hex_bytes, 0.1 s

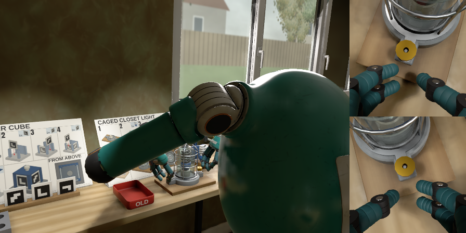R 161 453 1167, -40 91 -14, -31 0 95, 20, tips 0 -19 145, 12 18 147, -12 18 147. L -28 455 1037, 27 91 32, 75 1 -67, 20, tips 0 19 146, 12 -19 146, -12 -17 146. Base. Camera 512, 0 19 98, 100 -3 0

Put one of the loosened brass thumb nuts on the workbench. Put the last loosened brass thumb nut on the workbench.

800800800800800800D4C8007F1804800800800800800800800800800800800800D68800800800800800800800800800800800800
